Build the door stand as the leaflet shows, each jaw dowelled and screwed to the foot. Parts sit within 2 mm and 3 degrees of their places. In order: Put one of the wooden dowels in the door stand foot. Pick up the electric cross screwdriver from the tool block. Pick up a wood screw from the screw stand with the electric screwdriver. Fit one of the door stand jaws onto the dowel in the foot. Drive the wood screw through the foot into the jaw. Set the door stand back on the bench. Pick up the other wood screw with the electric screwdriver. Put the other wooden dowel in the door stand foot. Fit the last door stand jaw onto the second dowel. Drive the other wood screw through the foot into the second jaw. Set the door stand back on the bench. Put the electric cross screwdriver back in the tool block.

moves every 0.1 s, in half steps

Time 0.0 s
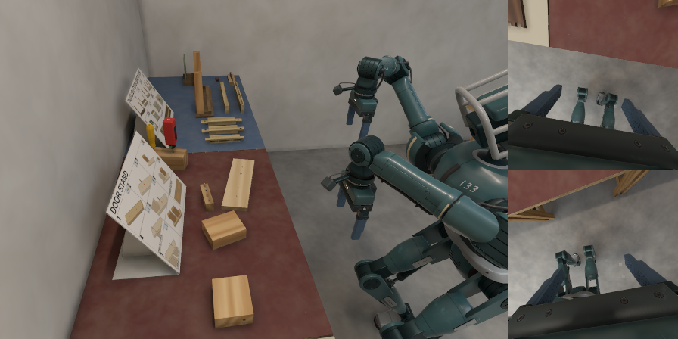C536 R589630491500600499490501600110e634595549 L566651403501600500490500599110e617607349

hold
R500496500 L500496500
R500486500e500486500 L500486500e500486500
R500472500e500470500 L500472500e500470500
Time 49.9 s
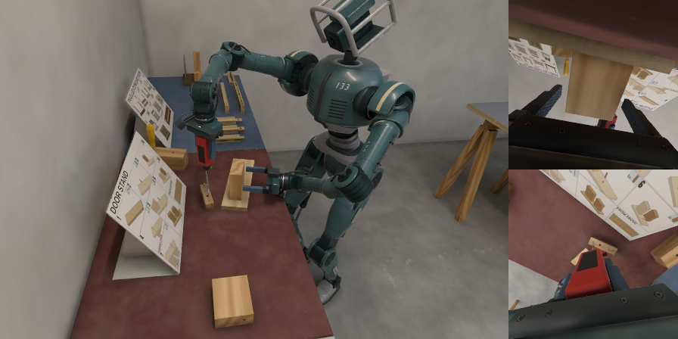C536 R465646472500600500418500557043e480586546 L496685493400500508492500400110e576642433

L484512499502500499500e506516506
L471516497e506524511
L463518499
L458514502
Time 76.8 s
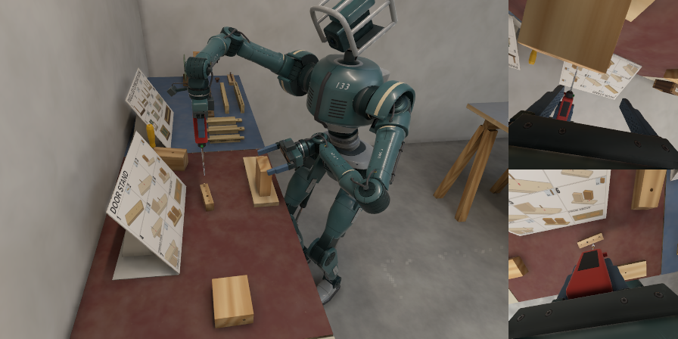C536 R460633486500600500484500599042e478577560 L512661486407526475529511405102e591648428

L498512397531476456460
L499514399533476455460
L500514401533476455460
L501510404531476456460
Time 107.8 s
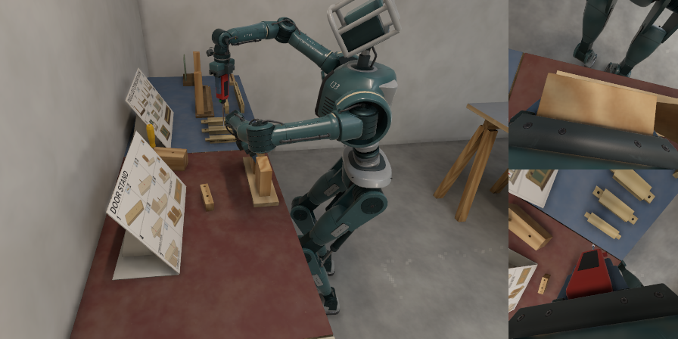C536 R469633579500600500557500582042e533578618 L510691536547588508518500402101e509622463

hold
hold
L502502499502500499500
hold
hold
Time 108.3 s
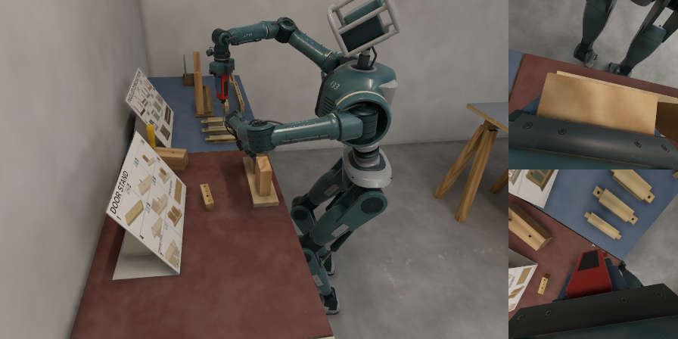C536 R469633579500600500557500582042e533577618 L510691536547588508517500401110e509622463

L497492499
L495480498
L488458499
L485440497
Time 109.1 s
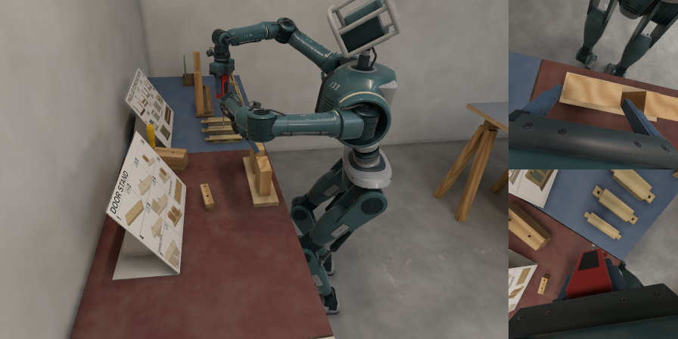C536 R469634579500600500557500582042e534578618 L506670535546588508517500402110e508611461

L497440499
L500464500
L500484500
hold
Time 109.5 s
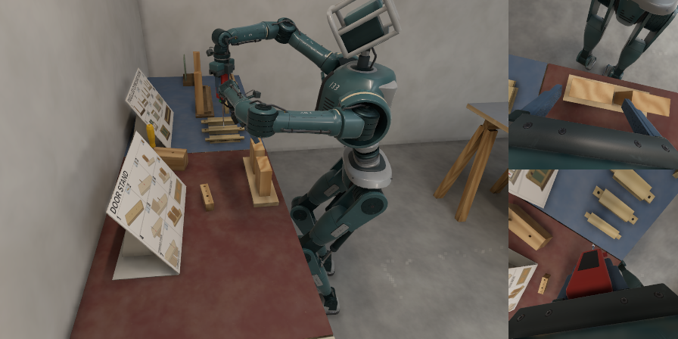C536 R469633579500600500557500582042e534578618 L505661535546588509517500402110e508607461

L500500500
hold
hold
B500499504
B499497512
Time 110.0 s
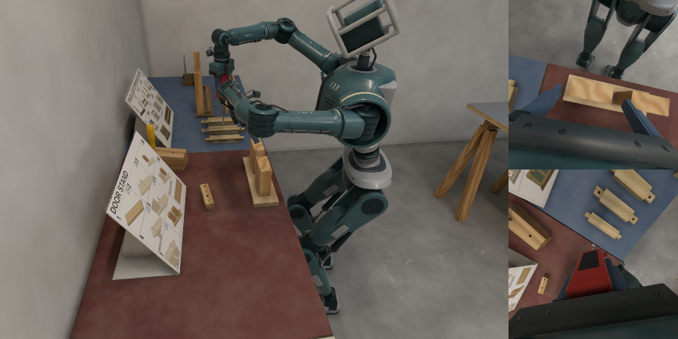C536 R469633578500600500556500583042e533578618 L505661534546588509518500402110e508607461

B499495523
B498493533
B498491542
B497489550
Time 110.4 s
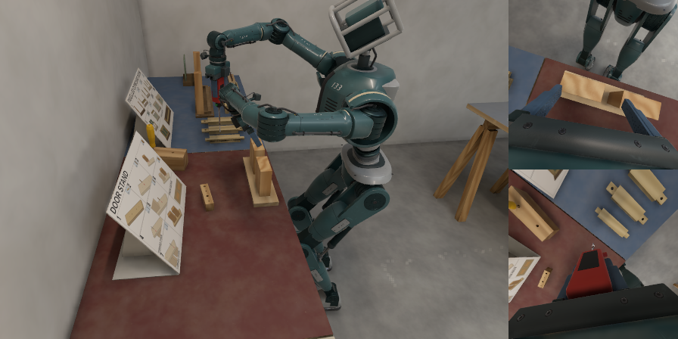C536 R465633567500600500547500588042e527578614 L506661527545588514528500404110e516607455

B497487558
B497486564
B497485570
B497483575
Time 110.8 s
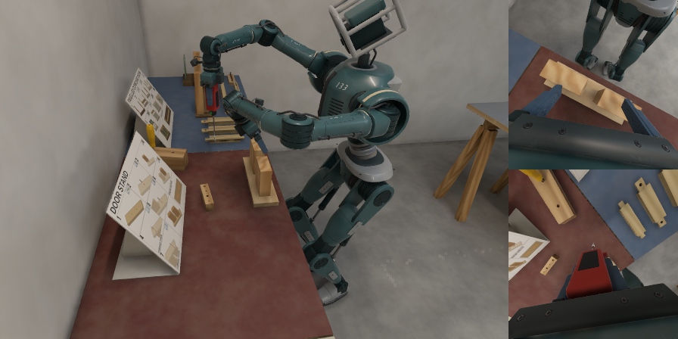C536 R462633546500600500530500595042e514578605 L509661515542588522546500411110e532607446

B497482579
B497482582
B496482584
B496482585
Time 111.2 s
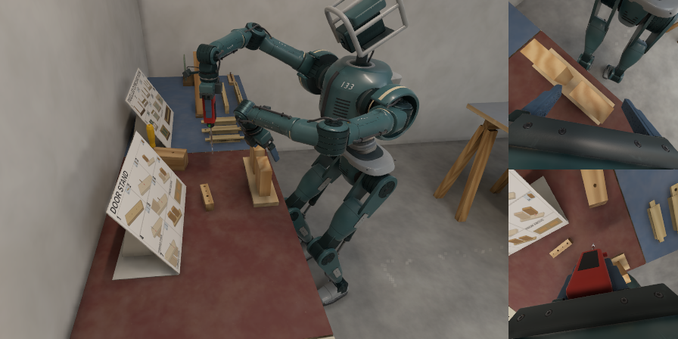C536 R464633519500600500506500600042e500578589 L517661500535588532566501425110e555607439

B496481584
B497482582
B497482579
B497484575
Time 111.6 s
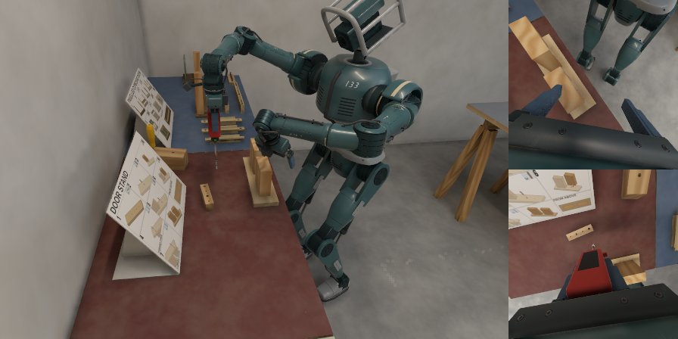C536 R471633494500600500482500598042e490578570 L528661488527588539582501442110e580607438

B497485569
B497486563
B497487557
B498489549
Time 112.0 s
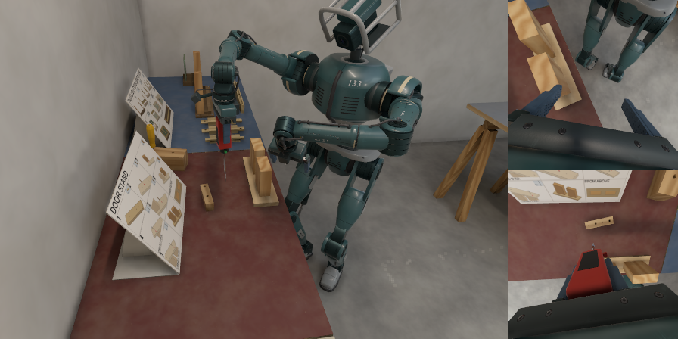C536 R481633477500600500465500594042e486578554 L538661481519588543591500458110e599607441

B498491540
B498493531
B499496522
B500498513
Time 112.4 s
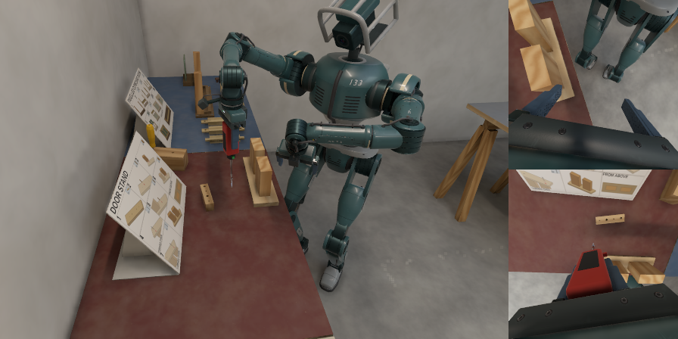C536 R487633469499600500457500590042e485578545 L543661478516588545594500466110e608607444

hold
hold
hold
hold
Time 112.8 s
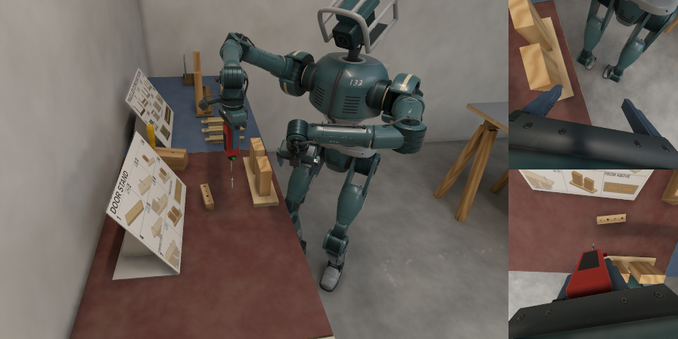C536 R487633469500600500457500590042e485578544 L543661478516588545594500466110e609607444

hold
L500492500496502505500
L499482498490504512500
L496468497483508520500
L493460499476510528500
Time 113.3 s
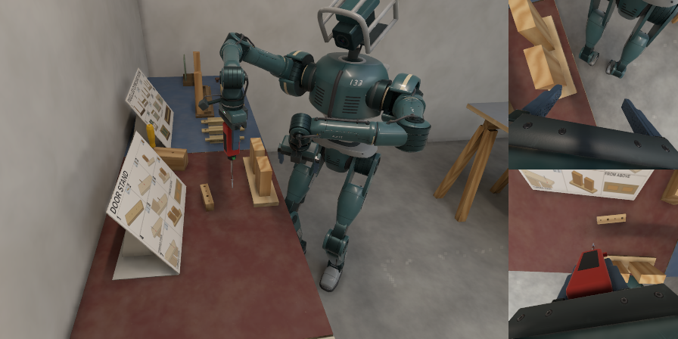C536 R487633469500600500457500590042e485578544 L543657478510592538593505463110e611604444

L491456509470514536500
L489460522465516541500e529456498
L486472537463516542500e522456502
L486486550463516542500e512462505
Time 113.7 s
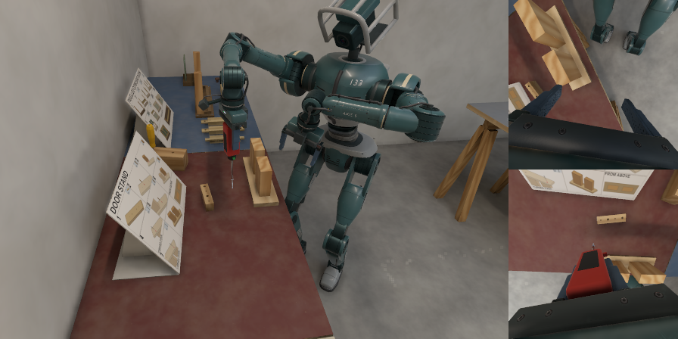C536 R487633469500600500457500590042e485578544 L540650482486598515584520450110e617595443

L486494559464518544500
L484494565464518544500
L484500563463516542500
L484506556463516542500
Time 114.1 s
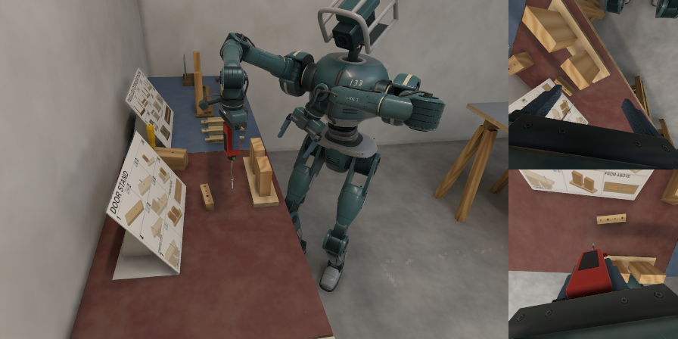C536 R487633469500600500457500590042e485578544 L537649495457590493569529434110e614589446

L486518541464518544500
L487532527463518545500
L489546513463518545500
L488554504464516544500
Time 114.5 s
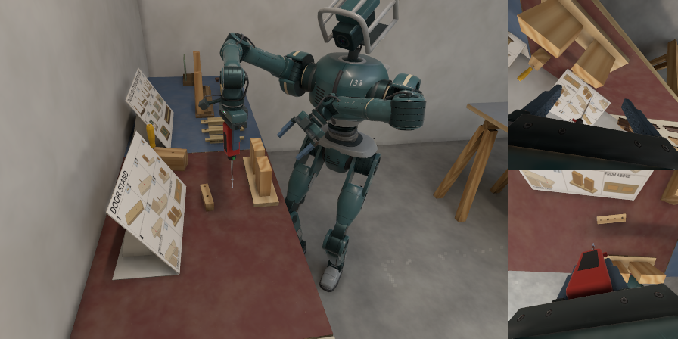C536 R487633469500600500457500590042e485578544 L534655501430568479551527418110e604593449

L491558500464516544500
L491558500463518545500
L494558501463518546500
Re500498500 L494558501463518546500e476600515
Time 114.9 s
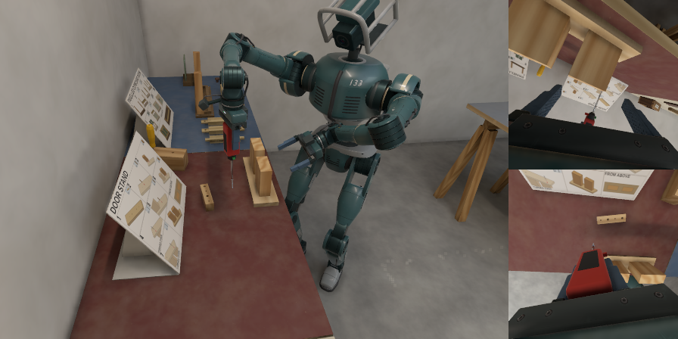C536 R487633469500600500457500590042e485578544 L533668501410536476532518407110e596610451

L492556502466516543500e497608511
L488552502468514537500e517608507
L479546500475512529500e523590508
L471540497482508521500e518566509
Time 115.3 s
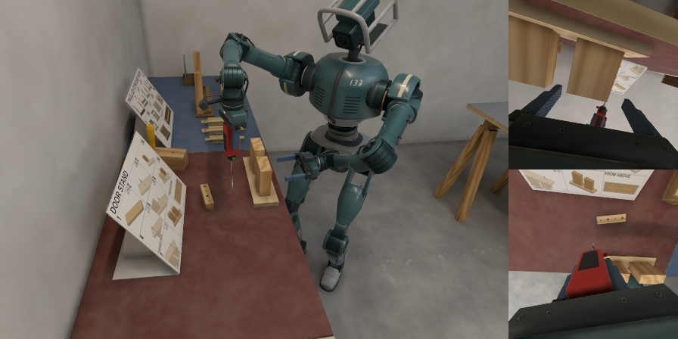C536 R487633469500600500457500590042e485578544 L531678501402508480520505402110e597631453

L464530496490504512500e515548508
L463522495e516536505
L472512494e514522501
L482508496e512516501
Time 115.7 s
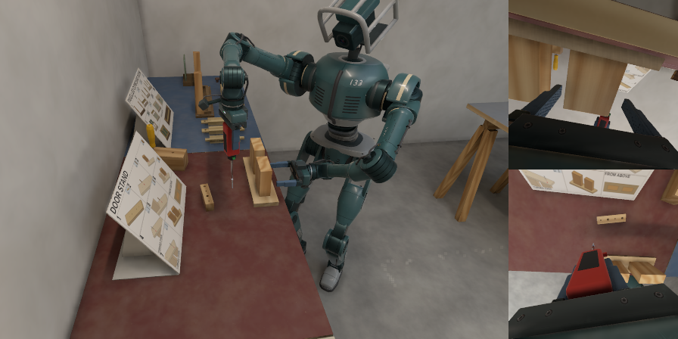C536 R487633469500600500457500590042e485578544 L523685500402500483517500402110e600640454

hold
L497500499
hold
L500500500
hold
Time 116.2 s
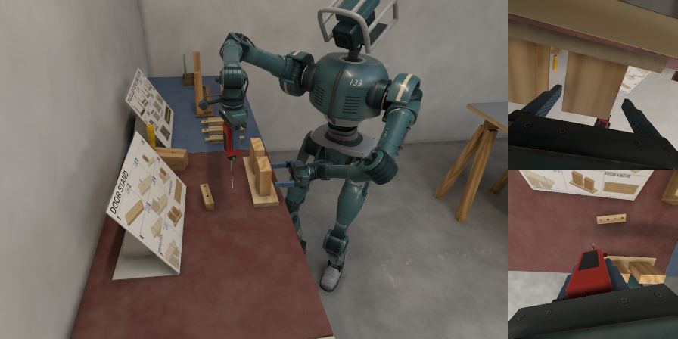C536 R487633469500600500457500590042e485578544 L522685500402500483517500402110e601641454

L492504502e503508501
L482508500e505516504
L470514500e506524508
L461516498e507528512
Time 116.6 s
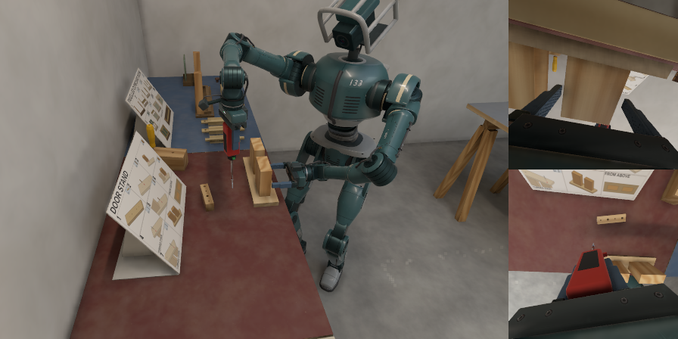C536 R487633469500600500457500590042e485578544 L518686500402500483517501402110e602644455

L457514496500502500500e505528513
L456510494e495516512
L460506494
L466504495
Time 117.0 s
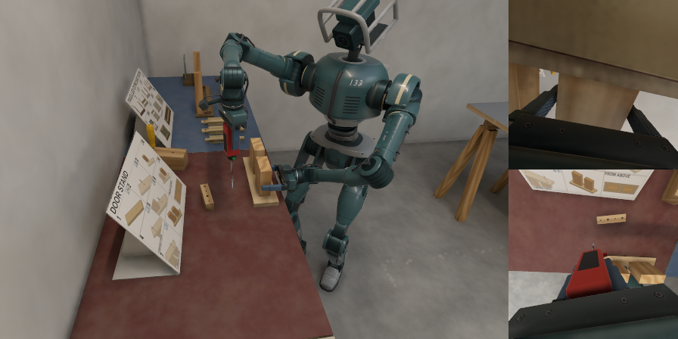C536 R487633469500600500457500590042e485578544 L509689499401500483517501401110e601648458

L480502497
L493500499
hold
L500500500500500500460
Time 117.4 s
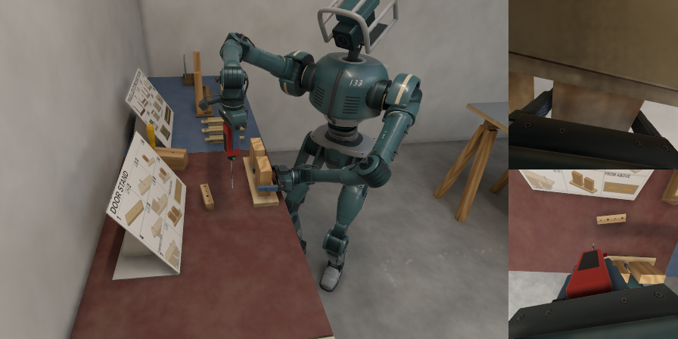C536 R487633469500600500457500590042e485578544 L507689499401500483517501401110e600648459

L500500500500500500460
L500500500500500500460
L500500500500500500460
L500500500500500500490
L500500500500500500490
L500500500500500500490
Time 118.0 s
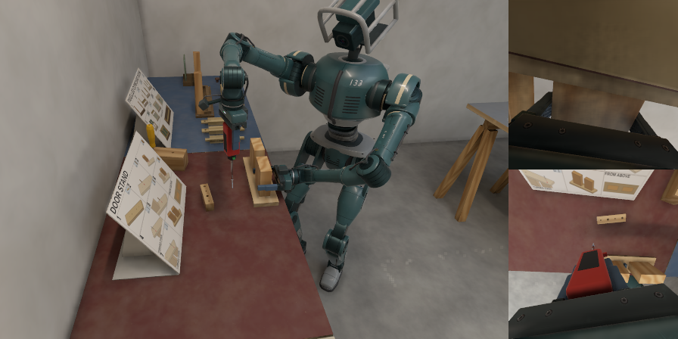C536 R487633469500600500457500590042e485578544 L507689499401500484516500401100e600648459

hold
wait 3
L500496500
L500488500
L500476500504500500500
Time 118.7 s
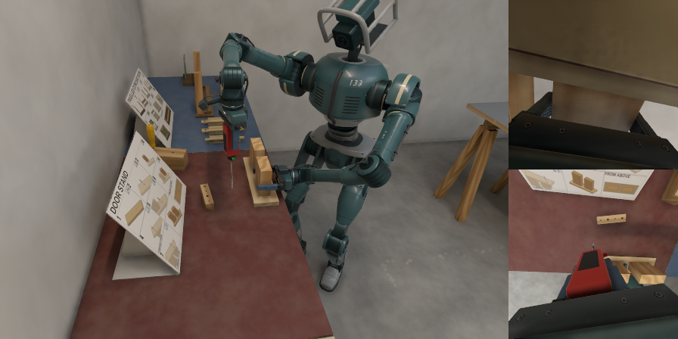C536 R487633469500600500457500590042e485578544 L507689498401500483517500401100e600647458

L500462500511500503500
L501454502523500506500
L501452502532500506500
L502456499543500509500
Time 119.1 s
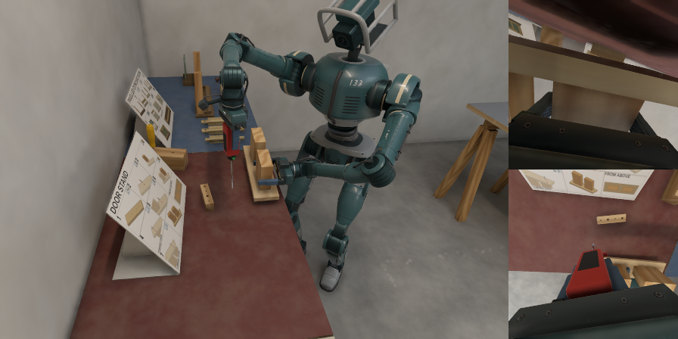C536 R487633469500600500457500590042e485578544 L507680498401501484516515403100e602645456

L503464501550500510500e517504493
L504472500553500510500e518508495
L503474501553500510500
L503480501555500510500
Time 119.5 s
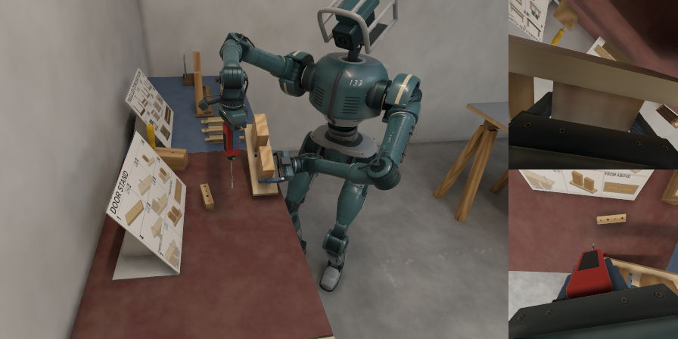C536 R487633469500600500457500590042e485578544 L507675498401500483514551415100e606646454

L504482503555500510500
L505486502553500510500
L504492500553500510500
L503496501555500510500e519520506
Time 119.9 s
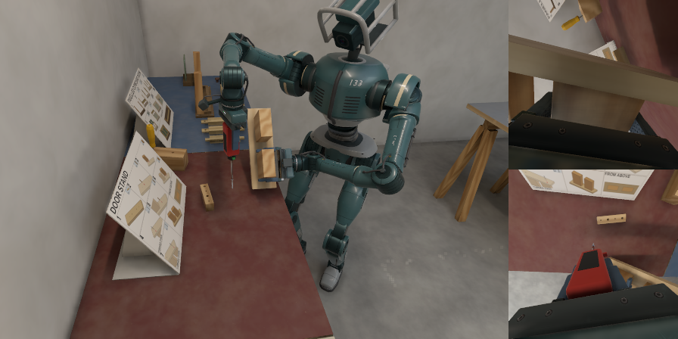C536 R487633469500600500457500590042e485578544 L508673499401500483510580440100e611651455

L503498501554500508500
L503500501552500509500
L503502501552500509500
L504502500552500509500
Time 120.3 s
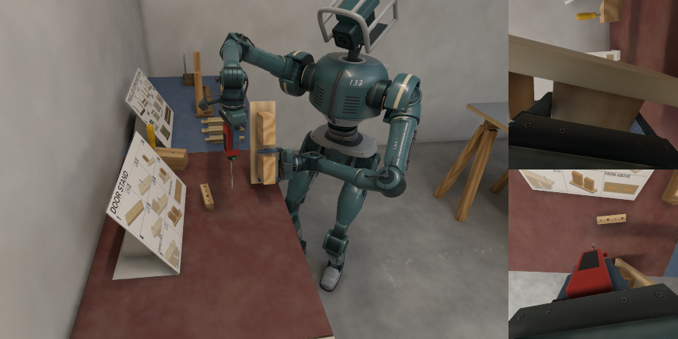C536 R487633469500600500457500590042e485578544 L508674499401500483505597474100e615656457

L504504500552502509500
L504504503553502510500e517522511
L504504503550500510500
L503504501549500508500
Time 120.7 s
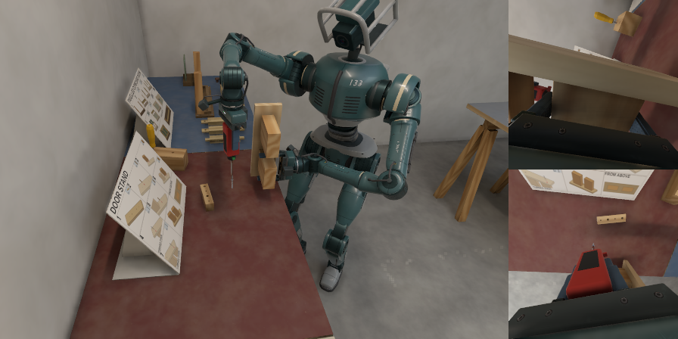C536 R487633469500600500457500590042e485578544 L509675499401500483498599512100e619662460

L504502500549500508500
L503502501550500510500
L504504503549500511500e516520517
L503504501548500509500
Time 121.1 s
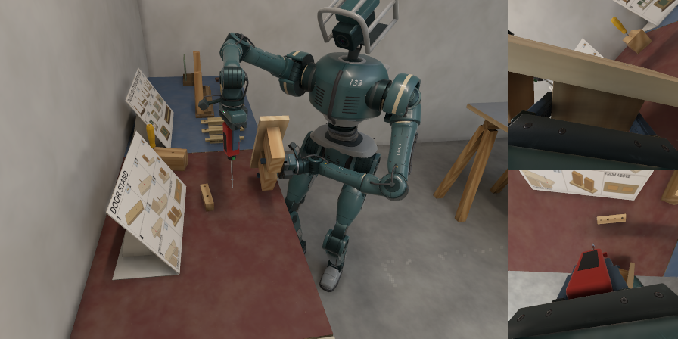C536 R487633469500600500457500590042e485578544 L509677499401500483491587548100e623667464

L503502501547502507500
L503502501548502509500
L505502502548500509500
L505504502548500509500e515518519
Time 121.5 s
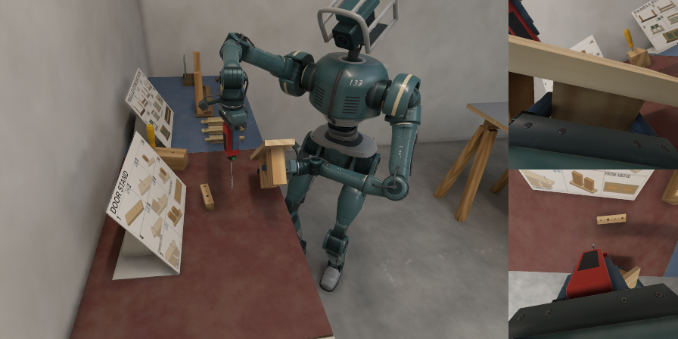C536 R487633469500600500457500590042e485578544 L510678499401500484487562577100e627671468

L503504501546500510500
L503506501545500508500
R503496501 L503508501545500508500
R506486499500506500500 L505510502543500509500e514516522
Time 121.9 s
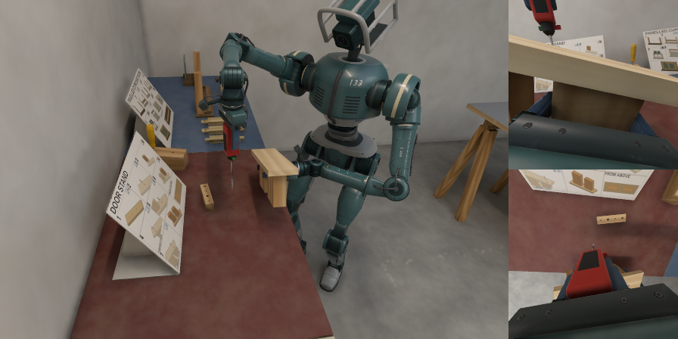C536 R487633469500600500457500590042e485578544 L510680499401500483484529594100e631675473

R514476497500514500500 L504516500540500508500e514516522
R528460494500524500500 L503520501534500505500e512514523
R544450488498534501500 L503526501525500505500e509514522
R563446482498546501500 L503524501514500504500e507510517
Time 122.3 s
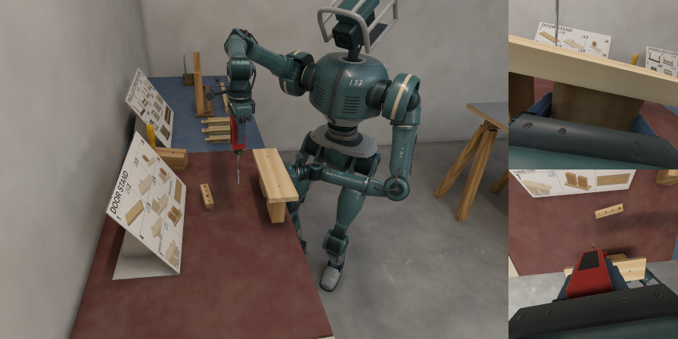C536 R494625467500600500476500597042e488574543 L511685499401500483483502599100e634679478

R580452480500554500500 L503526501507500501500e505508513
R593464476500556500500 L501518502e500504509
R598480475498556501500 L501512502e500502504
R592498476498550501500 L502508499e498502501
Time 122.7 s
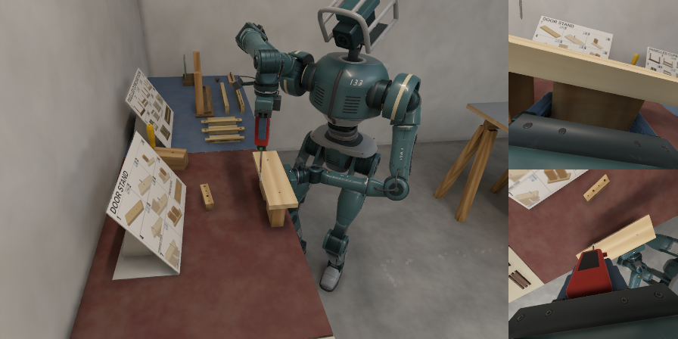C536 R513619462499600500516500599042e498568537 L511688499401500484484499599100e634680480

R576510480499540498500 L502510499e501502502
R552518486499528498500 Le501502502
R533520489499520498500
R515514494500510500500
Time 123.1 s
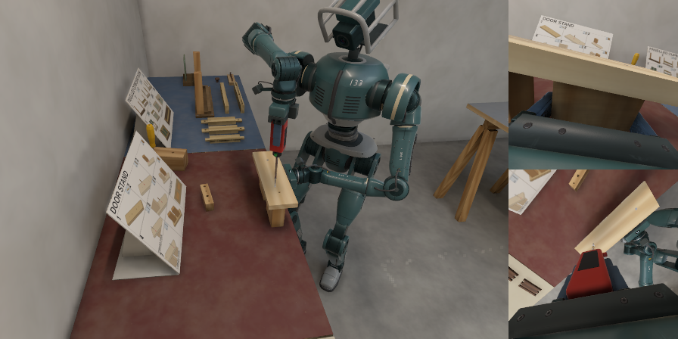C536 R523623459500600500535500594042e504567532 L511688499401501484484500599100e634680480

hold
R500498500
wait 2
R504498498
R509500495
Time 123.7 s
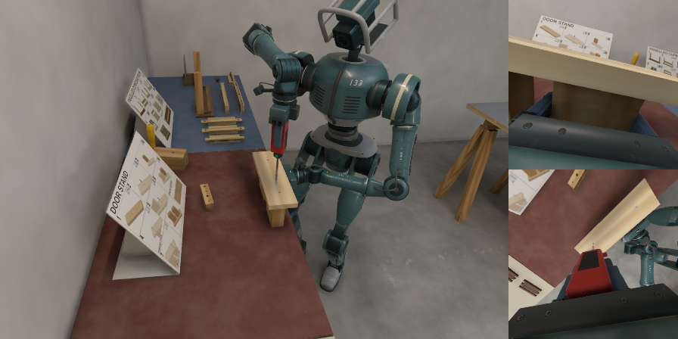C536 R524624459500600500535500594042e504568532 L511688499401501484484500599100e634680480

R513502495
R515502494499500498500
R511504494
R505508497
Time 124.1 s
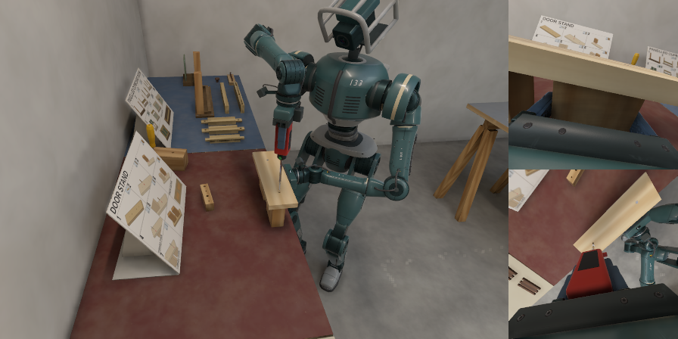C536 R527625458501600500535500594042e505568531 L511688499401500484484500599100e634680480

R500512500
R498512501
R498508501
hold
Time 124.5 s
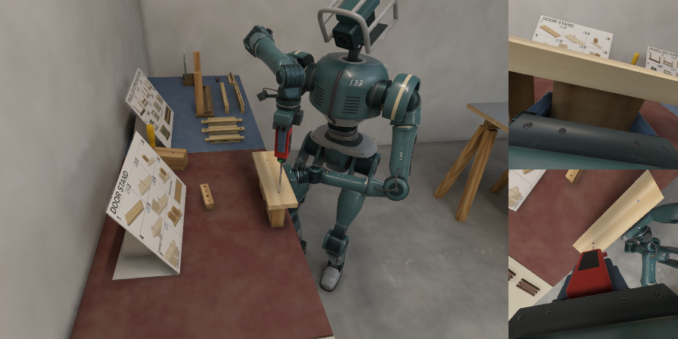C536 R527627458501600500535500594042e505569530 L511688499401501484484500599100e634680480

R500500500
hold
hold
hold
R500504500
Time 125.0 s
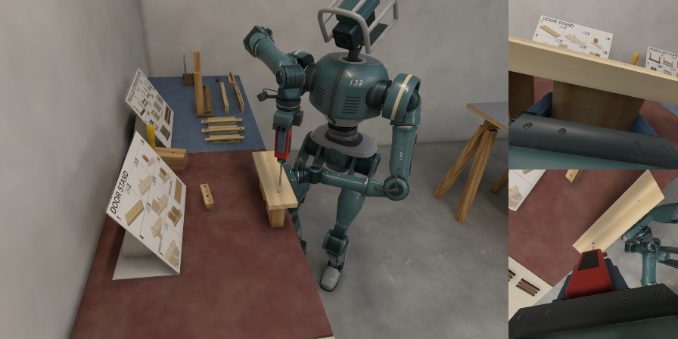C536 R527627458501600500535500594042e505569530 L511688499401500484484500599100e634680480

R500512500
R500518500
R500516500
R500510500
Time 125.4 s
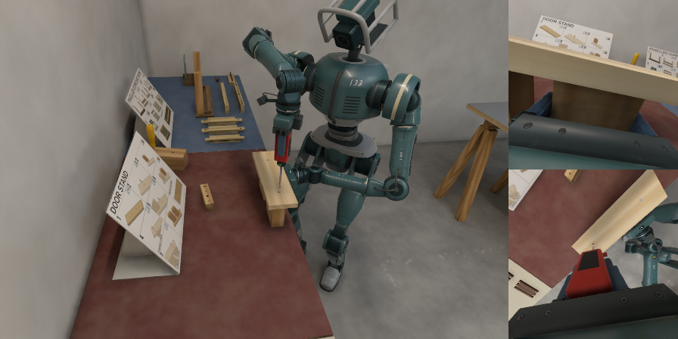C536 R527631458501600500535500594042e504570530 L511688499401501484484500599100e634680480

hold
hold
R500506500
R500512500
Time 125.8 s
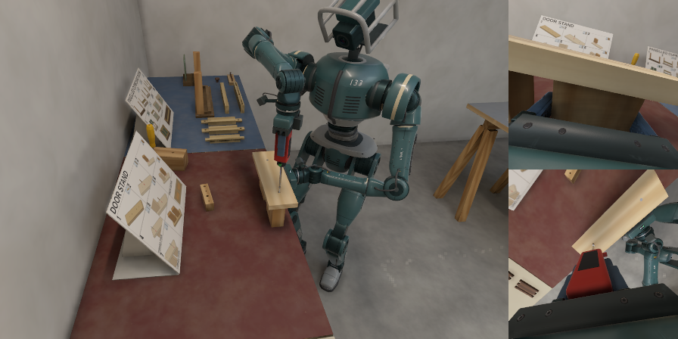C536 R527631458501600499535501594042e504570530 L511688499401500484484500599100e634680480

R500518500
R498524501
R498528501
R498530501
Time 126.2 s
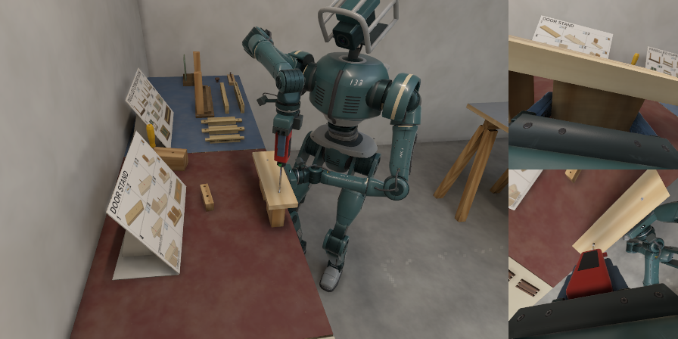C536 R527631458501600498535502594042e504570530 L511688499401500484484500599100e634680480

R500532500
R498534501
hold
R500528500
